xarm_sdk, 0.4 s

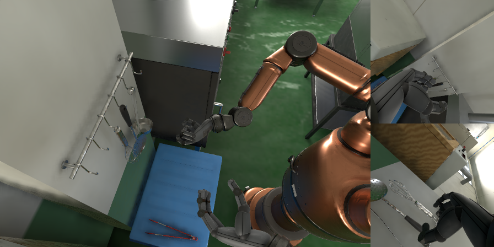R 663 -1 1458, 98 -12 -13, 13 99 8, 28, tips 13 12 91, 13 67 91, 6 37 62, -9 33 56. L 519 252 1747, 48 -87 9, -76 -37 53, 46, tips 12 -10 104, 18 -68 105, 3 -68 105, -11 -69 102. Camera 551 364 2175, 12 -48 -87, -97 -23 0
right.set_servo_cartesian([662.6, -0.6, 1458.1, 149.2, 81.2, 141.7])
right.set_gripper_position(291)
right.move_thumb(12.9, 11.6, 90.7)
right.move_index(13.1, 67.0, 91.1)
right.move_middle(5.6, 36.7, 62.4)
right.move_ring(-8.5, 33.5, 55.6)
left.set_servo_cartesian([518.8, 252.4, 1747.1, 80.4, -57.5, 37.0])
left.set_gripper_position(484)
left.move_thumb(12.4, -9.9, 104.2)
left.move_index(18.1, -68.3, 105.4)
left.move_middle(3.3, -68.4, 104.9)
left.move_ring(-10.9, -69.4, 102.0)

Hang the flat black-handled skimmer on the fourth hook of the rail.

finish()
